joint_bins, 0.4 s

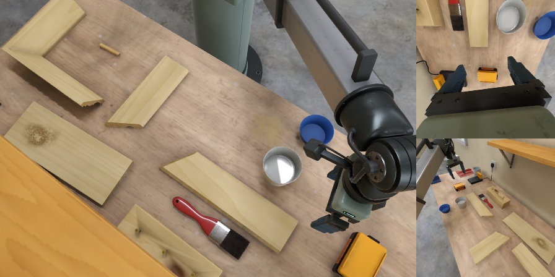R joints 44 111 199 270 -7 -108 -57, 693 -654 246, -5 -12 -99, -18 98 -11, 94. Camera 581 -843 862, -22 25 -94, 81 58 -4

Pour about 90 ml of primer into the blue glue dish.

117 126 106 105 99 141 86 255
